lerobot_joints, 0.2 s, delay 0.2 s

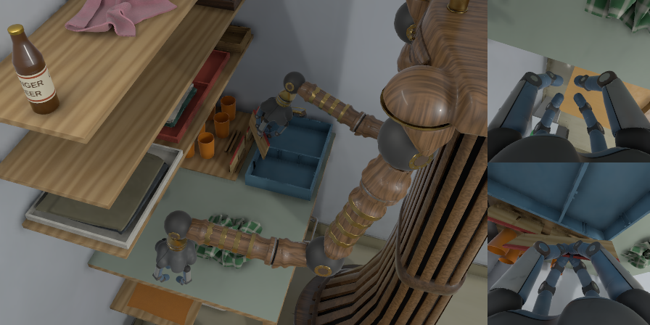R joints 1 -9 18 113 13 -83 -85, 546 -367 172, 38 6 -92, 34 92 20, 4, tips 0 -12 178, 11 -1 178, -2 12 177, -13 2 178. L joints 30 13 -26 89 7 -90 54, 674 317 152, 17 -1 -98, -54 -84 -9, 37, tips 0 28 179, 28 0 179, 0 -28 179, -29 0 179. Torso joints 628. Base. Camera 206 1070 1594, 19 -65 -74, -96 -27 -2
{"right_j1.pos": 1.4, "right_j2.pos": -9.5, "right_j3.pos": 17.8, "right_j4.pos": 112.5, "right_j5.pos": 13.1, "right_j6.pos": -83.1, "right_j7.pos": -85.5, "right_grip.pos": 2, "right_thumb_x.pos": 0.0, "right_thumb_y.pos": -11.7, "right_thumb_z.pos": 178.0, "right_index_x.pos": 10.8, "right_index_y.pos": -1.2, "right_index_z.pos": 177.6, "right_middle_x.pos": -1.9, "right_middle_y.pos": 12.3, "right_middle_z.pos": 177.1, "right_ring_x.pos": -13.2, "right_ring_y.pos": 2.4, "right_ring_z.pos": 177.8, "left_j1.pos": 29.8, "left_j2.pos": 13.1, "left_j3.pos": -26.3, "left_j4.pos": 88.7, "left_j5.pos": 6.9, "left_j6.pos": -90.1, "left_j7.pos": 53.7, "left_grip.pos": 19, "left_thumb_x.pos": 0.0, "left_thumb_y.pos": 28.3, "left_thumb_z.pos": 178.5, "left_index_x.pos": 28.5, "left_index_y.pos": 0.0, "left_index_z.pos": 178.8, "left_middle_x.pos": 0.0, "left_middle_y.pos": -28.5, "left_middle_z.pos": 178.7, "left_ring_x.pos": -28.5, "left_ring_y.pos": 0.0, "left_ring_z.pos": 178.7, "t1.pos": 628.3, "forward.pos": 0.0, "left.pos": 0.0, "turn_left.pos": 0.0}

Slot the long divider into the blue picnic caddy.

{"right_j1.pos": -0.7, "right_j2.pos": -10.8, "right_j3.pos": 18.7, "right_j4.pos": 114.9, "right_j5.pos": 13.3, "right_j6.pos": -90.2, "right_j7.pos": -100.2, "right_grip.pos": 0, "right_thumb_x.pos": 0.0, "right_thumb_y.pos": 8.8, "right_thumb_z.pos": 164.6, "right_index_x.pos": -16.2, "right_index_y.pos": 1.8, "right_index_z.pos": 158.6, "right_middle_x.pos": 3.1, "right_middle_y.pos": -14.7, "right_middle_z.pos": 159.1, "right_ring_x.pos": 15.9, "right_ring_y.pos": -3.6, "right_ring_z.pos": 157.7, "left_j1.pos": 29.8, "left_j2.pos": 13.0, "left_j3.pos": -26.3, "left_j4.pos": 88.6, "left_j5.pos": 6.8, "left_j6.pos": -90.1, "left_j7.pos": 53.7, "left_grip.pos": 19, "left_thumb_x.pos": 0.0, "left_thumb_y.pos": 28.4, "left_thumb_z.pos": 178.5, "left_index_x.pos": 28.9, "left_index_y.pos": 0.0, "left_index_z.pos": 179.2, "left_middle_x.pos": 0.0, "left_middle_y.pos": -29.0, "left_middle_z.pos": 179.2, "left_ring_x.pos": -29.0, "left_ring_y.pos": 0.0, "left_ring_z.pos": 179.2, "t1.pos": 628.3, "forward.pos": 0.1, "left.pos": 0.1, "turn_left.pos": 0.0}
